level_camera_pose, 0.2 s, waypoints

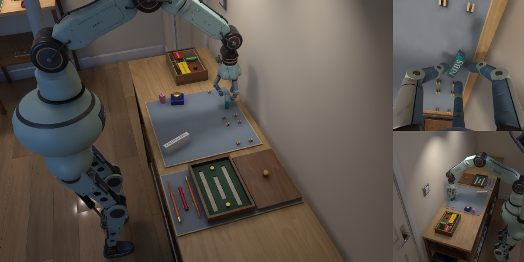R 106 879 1195, 0 100 0, 100 0 -5, 41, tips 0 -29 147, 25 14 146, -25 14 147. Base. Camera 952, -2 67 74, 100 3 0
R527720549500600500600500495041t500500500i500500500m500500500 B500500500

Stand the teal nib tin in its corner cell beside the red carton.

R526723548501600500600499495041i500500501
